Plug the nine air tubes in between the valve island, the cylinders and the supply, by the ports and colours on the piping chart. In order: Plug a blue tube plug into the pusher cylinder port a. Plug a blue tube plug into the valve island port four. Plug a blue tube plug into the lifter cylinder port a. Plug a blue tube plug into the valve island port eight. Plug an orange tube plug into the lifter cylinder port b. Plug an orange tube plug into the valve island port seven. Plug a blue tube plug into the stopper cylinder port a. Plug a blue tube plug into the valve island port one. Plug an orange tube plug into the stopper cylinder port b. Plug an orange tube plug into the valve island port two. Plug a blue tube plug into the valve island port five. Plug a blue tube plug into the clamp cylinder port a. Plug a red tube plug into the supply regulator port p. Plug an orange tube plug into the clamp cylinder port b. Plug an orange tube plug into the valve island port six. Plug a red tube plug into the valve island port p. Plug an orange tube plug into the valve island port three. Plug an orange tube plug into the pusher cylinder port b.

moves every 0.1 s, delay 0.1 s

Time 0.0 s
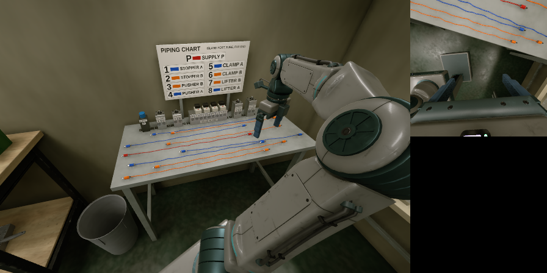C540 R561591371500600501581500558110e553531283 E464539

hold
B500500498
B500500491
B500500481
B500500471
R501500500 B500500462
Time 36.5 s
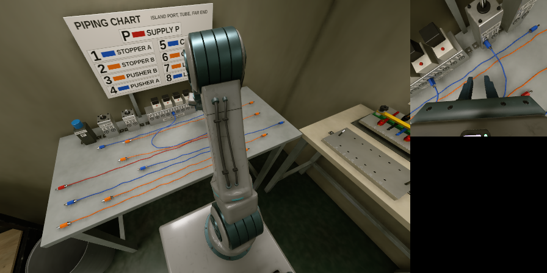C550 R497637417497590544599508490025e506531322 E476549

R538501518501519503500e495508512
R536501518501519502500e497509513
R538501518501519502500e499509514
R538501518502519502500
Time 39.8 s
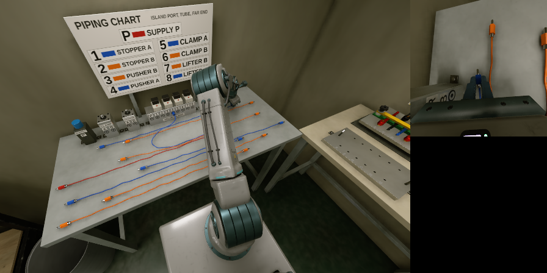C550 R546657453525588540552523418012e506563356 E476549

hold
R502492494499498500500
R504482487499496500500
R505477486499490499500
R504481488498485499500
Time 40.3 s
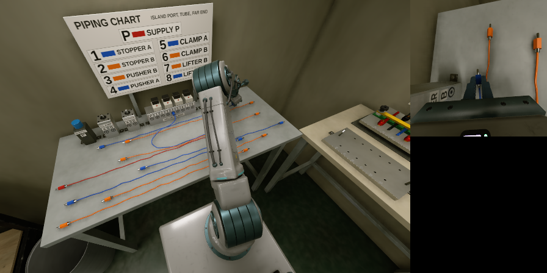C550 R547652449523588541555522420012e507559354 E476549

R503486491497482498500
R502487492497481498500
R500488492498481498500
R501488492498481498500
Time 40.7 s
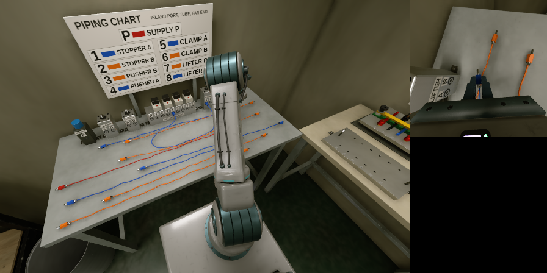C550 R548646446515589542575518436012e515551348 E476549

R501488491498481498500
R500488491498481498500
R498490490498481498500
R497490490498481498500
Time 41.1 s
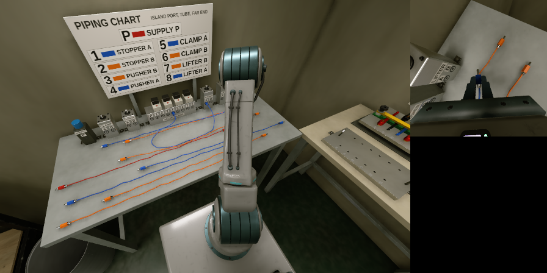C550 R548641441505590543591513462012e526544342 E476549

R496491490499482498500
R495492490499482498500
R492495489499481497500
R491497490499481497500
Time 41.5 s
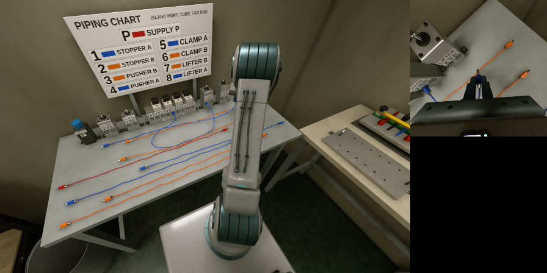C550 R547638438498591542598509484012e530541338 E476549

R489499492499481497500
R488500493499481498500
R487503496500481498500
R488504500500482497500
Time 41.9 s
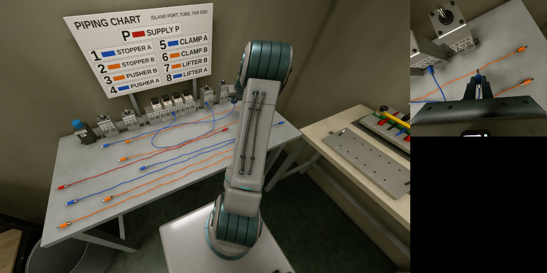C550 R542637434491591540599505511012e534540336 E476549

R489506505500482497500
R489508509501482497500
R488511516501485498500
R487513521500490499500
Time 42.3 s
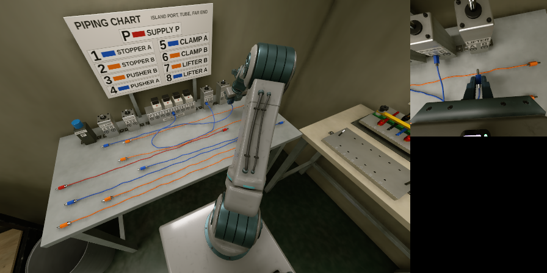C550 R537640437485591537593501536012e538542338 E476549

R488511520
R492508515
R496504510501500500500
R497503507
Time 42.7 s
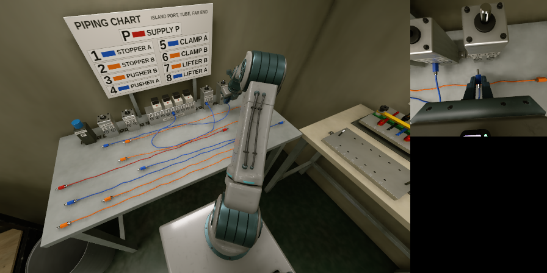C550 R533644444483592536591500542012e538549345 E476549

R498501504
R499500502
R499500501
hold
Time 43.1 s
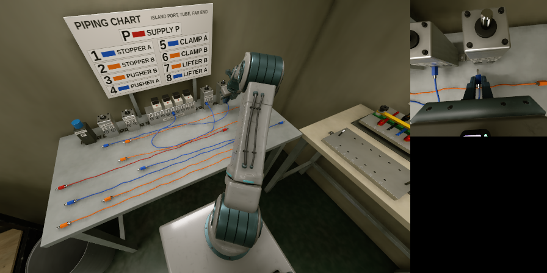C550 R532645446483591537591500542012e537550346 E476549

R500500500
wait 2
R500500503503500501500
R499500506505500502500
R499501506
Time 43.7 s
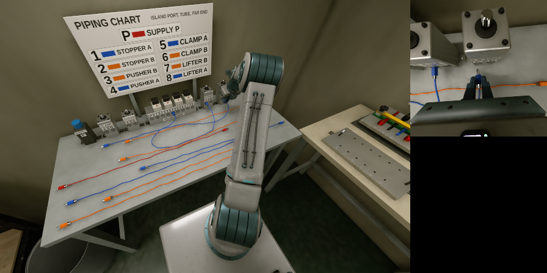C550 R532645447482591538591500542012e538550346 E476549

R498501506
R497502505
R498502504
R498501505
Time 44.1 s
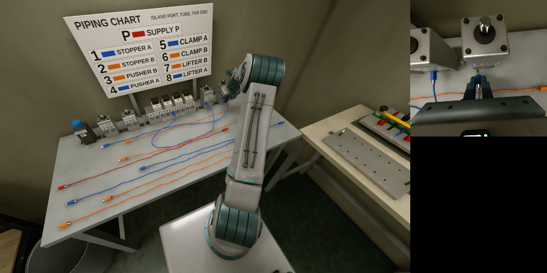C550 R531645449481589541591500542012e539552347 E476549

R497499505
hold
R499500502
hold
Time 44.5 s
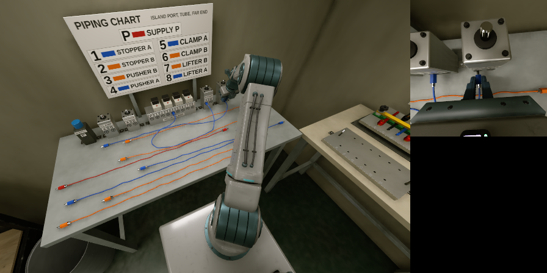C550 R531646450481590540591500542012e538553348 E476549

hold
R498500505
R496500508
R495500509501500500500
R496500509
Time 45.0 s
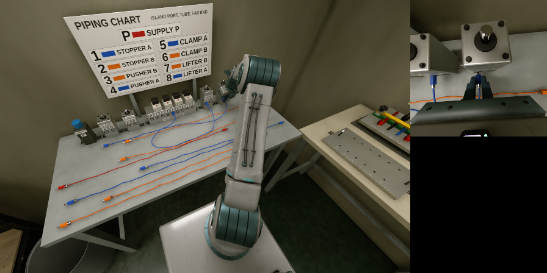C550 R530646452481590540591500542012e537554350 E476549

R496500509
R496500510
hold
R497500506
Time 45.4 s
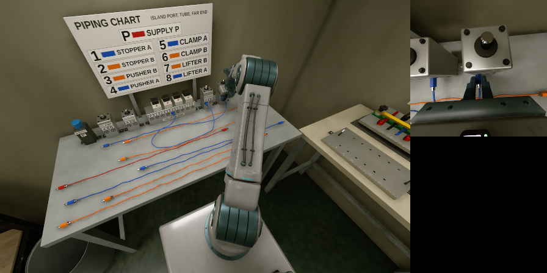C550 R529646453482590539591500542012e536555351 E476549

hold
hold
R498500503
R500500500
R500500499
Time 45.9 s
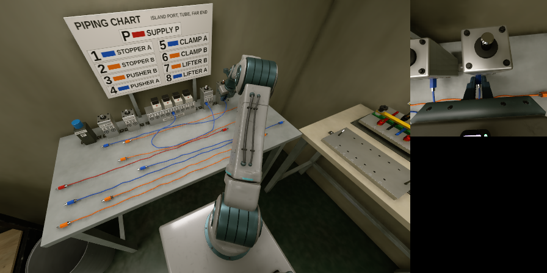C550 R529646453482590540591500542012e536555351 E476549

R500499499
R500499499
R501499499
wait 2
R500499499500500500510
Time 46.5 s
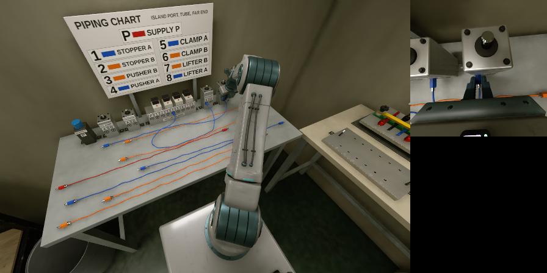C550 R530646453481589541591500542012e537554349 E476549

R500498499500500500509
R502491495
R505483489500500500504
R505479475
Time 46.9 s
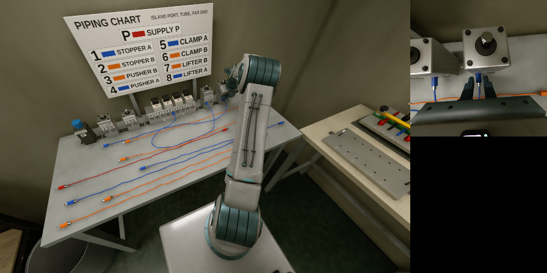C550 R530644451481589541591500542021e537553349 E476549

R502480463500499500500
R491486456500496500500
R477492455500493499500
R463498461500489499500
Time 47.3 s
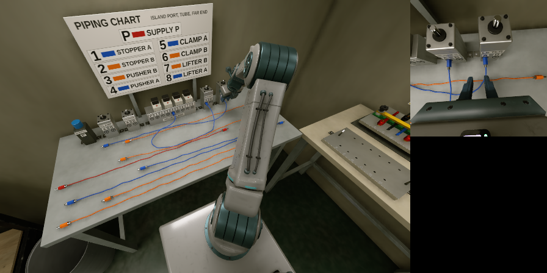C550 R529636436480589541589499545025e538542338 E476549

R454500468500487499500
R450501474500485499500
R448501476500485498500
R448501476500485498500
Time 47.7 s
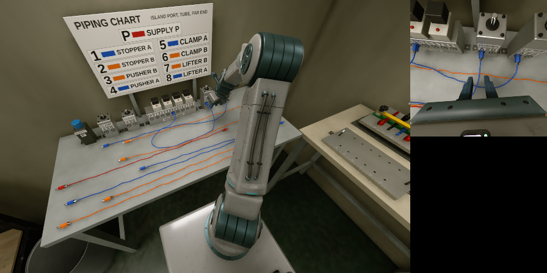C550 R510636423474589537579497561025e534535329 E476549

R448501476500485499500
R449501476501485499500
R448500476501485499500
R448500476501485499500
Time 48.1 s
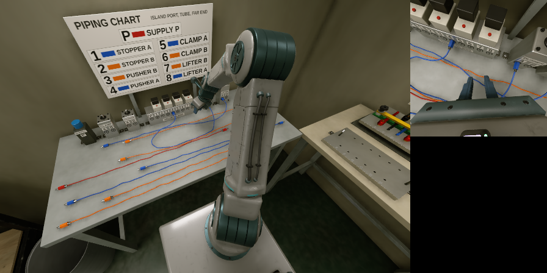C550 R488637413469590532564495577025e528532326 E476549

R449501476501485499500
R449501477501485499500
R449501476501485499500
R448501476501485499500
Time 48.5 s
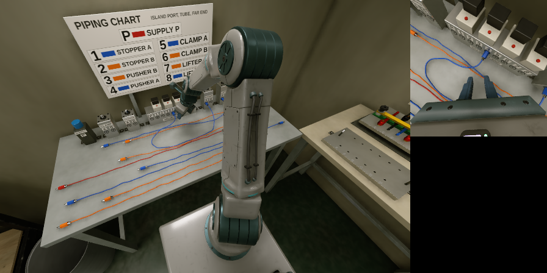C550 R467637403465590526546492588025e522532326 E476549

R449501476501485500500
R449501476501485500500
R449501476501485499500
R449501476502485499500
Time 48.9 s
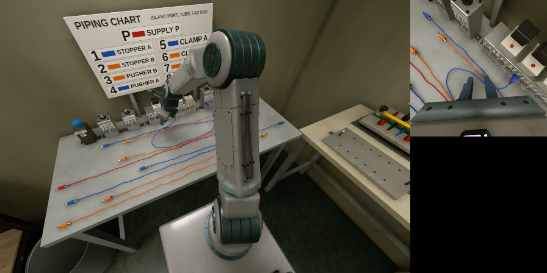C550 R445638393460590519526491596025e515533327 E476549

R449501476502486500500
R449501476501486500500
R449500476501485500500
R449501476501485500500
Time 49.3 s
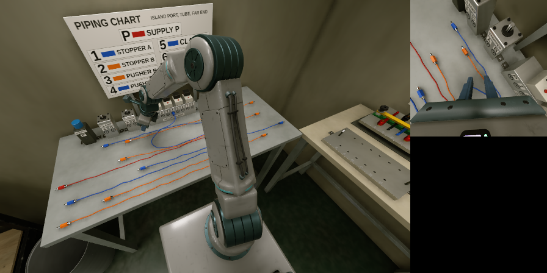C550 R424638383458590513505488599025e506535328 E476549

R450501476502485500500
R450501476502485500500
R449501477502485500500
R449504480501487500500
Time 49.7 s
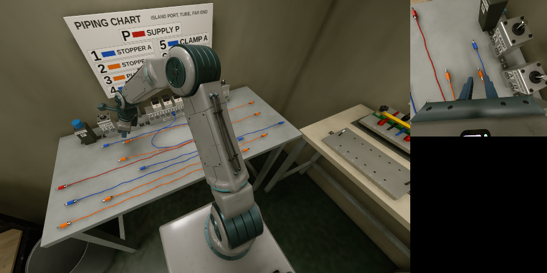C550 R403638373456590505483486598025e495540331 E476549

R449509484501489501500
R455515493501493501500
R463518502501496500500
R476517507
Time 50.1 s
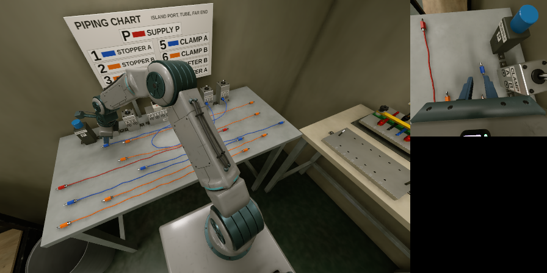C550 R383643368456590501470484594025e482549335 E476549

R486513507
R494508506500500501500
R496505504
R498503503
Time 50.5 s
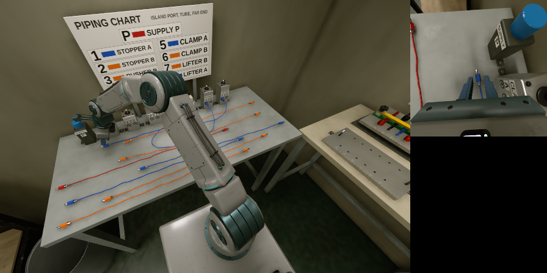C550 R377648371456590500469485594025e475556337 E476549

R499501502
hold
R500501500
hold
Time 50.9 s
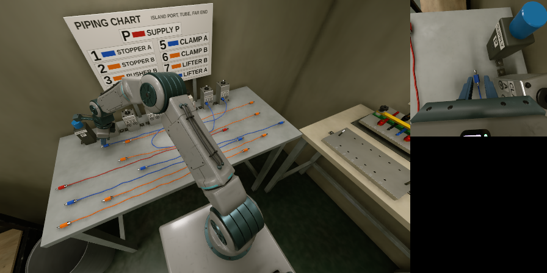C550 R376649371456590500469484594025e475558338 E476549

hold
R500509500499499500500
R499518499
R499520500
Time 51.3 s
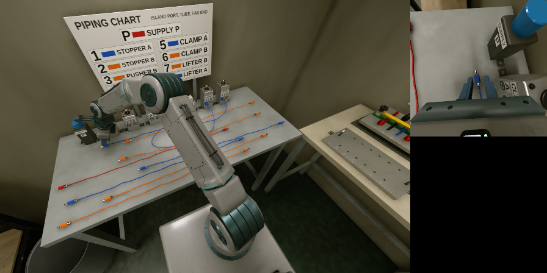C550 R376651371456590499468485594025e475558339 E476549

R499514500499500500500
R501510500
R500507500
hold
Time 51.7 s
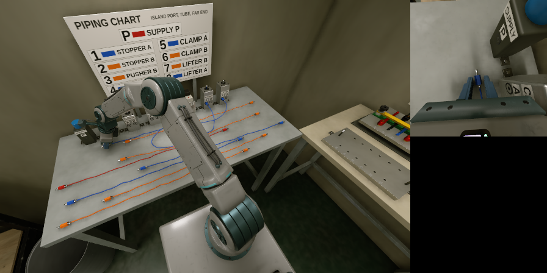C550 R376657371456590498468486594025e473562341 E476549

R500502500501500500475
hold
hold
hold
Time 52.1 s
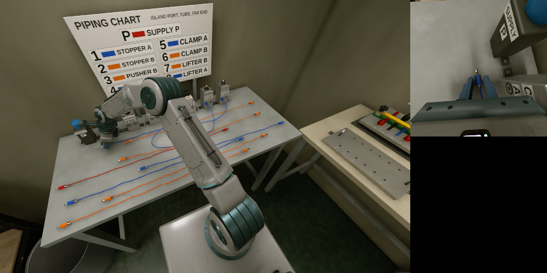C550 R376657371456590499468486594025e473562341 E476549

hold
hold
R500502500
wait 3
R505490496
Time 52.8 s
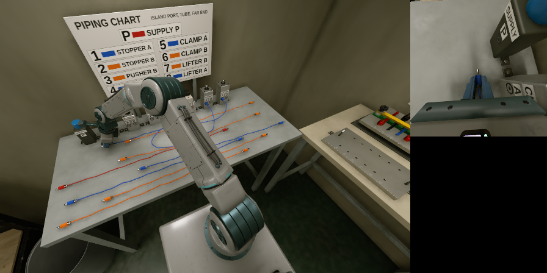C550 R376657371455589499468485594013e473562341 E476549

R512478491499501499500
R521464488499504500500
R529460489499508500500
R538465496499513499500
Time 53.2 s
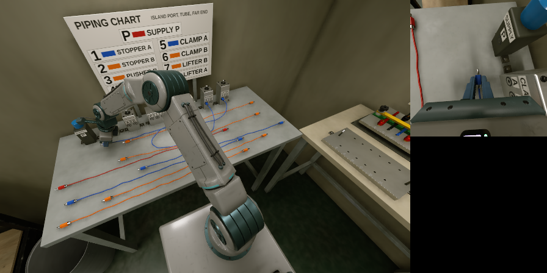C550 R381649368456590499470486595013e478554337 E476549

R546475505498517499500
R550487514498518499500
R552495520498519500500
R552499521498520500500
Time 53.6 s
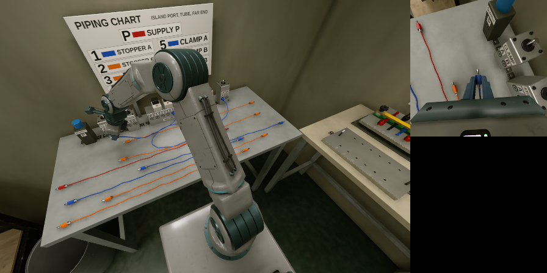C550 R398638369457590507492488599013e490540328 E476549

R552499521498520500500
R552499521498519500500
R551500522498519500500
R551500522498520500500
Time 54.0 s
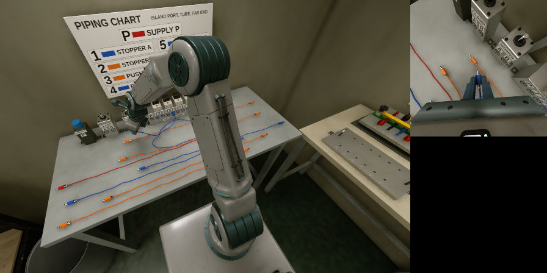C550 R420637378460590517520491598013e500533323 E476549

R551499522498520500500
R552499521498519500500
R552500522498519501500
R551500522499520501500
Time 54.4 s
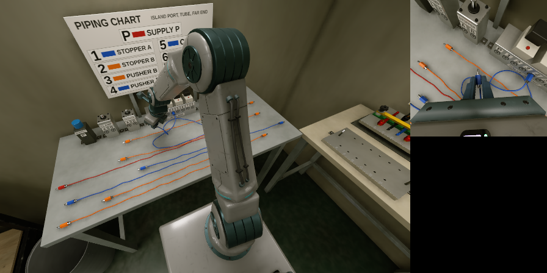C550 R442637387465590525547494588013e507530320 E476549

R551500522499520501500
R551499522499519501500
R551499522498519501500
R551500522498520501500
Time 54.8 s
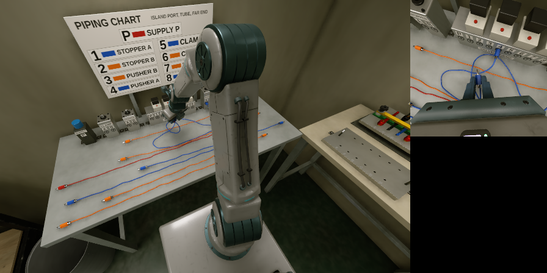C550 R463637397471590532569497572013e513528318 E476549

R550501523499520501500
R548503527499518501500
R542507532499514501500
R523513537500509500500
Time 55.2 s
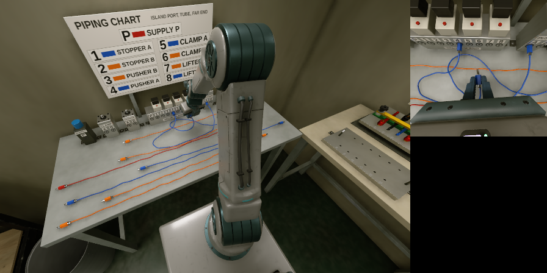C550 R484637407479591537587500550013e516529320 E476549

R505518537500505500500
R494515529
R494510520
R495504512501500500500
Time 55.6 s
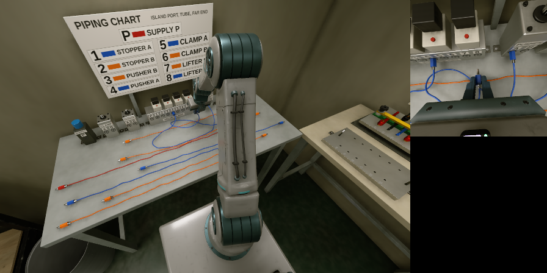C550 R489644420482591538591500542013e516535331 E476549

R496503507
R497501504
R499501502
hold
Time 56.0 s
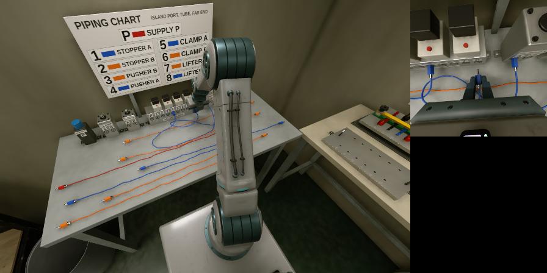C550 R487645424482591538591500542013e514538334 E476549

hold
hold
R499499505501500500500
R498500509
R498501509
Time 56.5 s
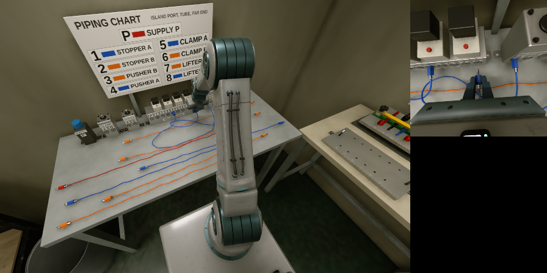C550 R487645425482590539591500542013e514538335 E476549

R498502506
R498501504
R497502504
R497501505
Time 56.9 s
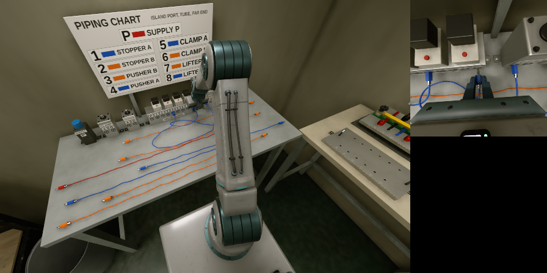C550 R486646428482590539591500542013e513540337 E476549

R497500505
hold
hold
hold
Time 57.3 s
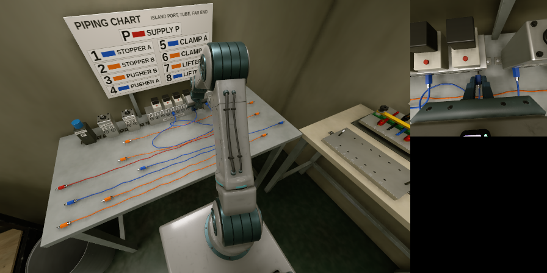C550 R485646430482591538591500542013e513541338 E476549

R498499506
R496500509
R495500511
R495500510
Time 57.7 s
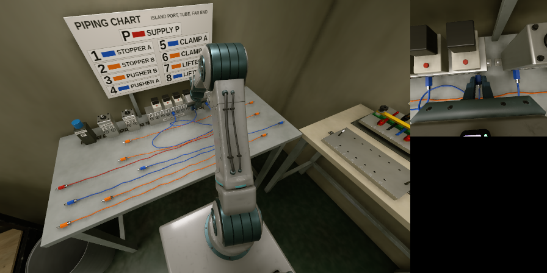C550 R485646431482591538591500542013e512542339 E476549

R495500511
R496500509502500501500
hold
hold
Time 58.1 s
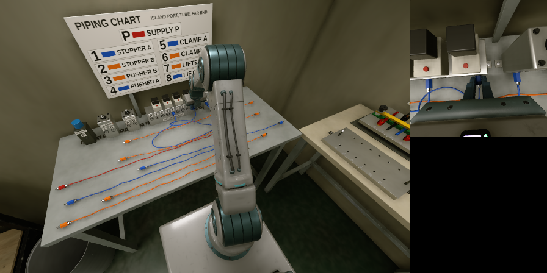C550 R484646433482591537591500542013e511543341 E476549

R498499504
R500499501
R500499500
R500499499
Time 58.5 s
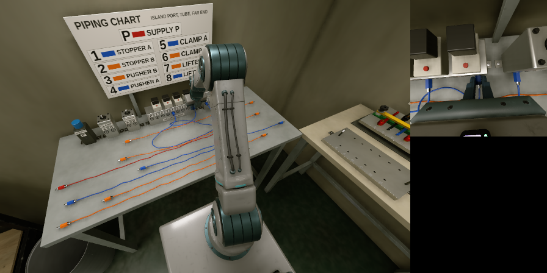C550 R484646432482591539591500542013e512542339 E476549

R500499499
hold
hold
R500499500500500500510
R501498500500500500507
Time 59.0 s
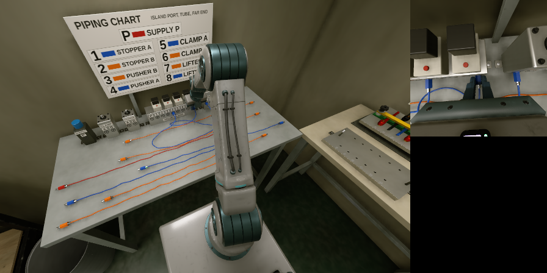C550 R484646432482590539591500542013e512542339 E476549

R503491496
R506484490500501500505
R515479481500502500500
R525480475500504500500
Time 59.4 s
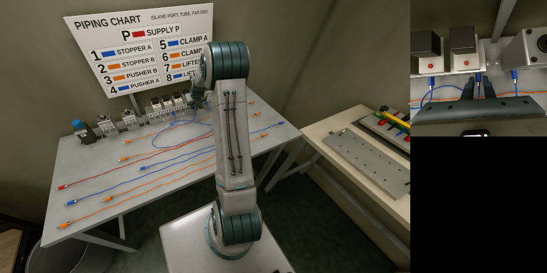C550 R485643430482590539591500542025e513540336 E476549

R535485478500509500500
R539491485500514500500
R539497496500518500500
R536499505499519500500
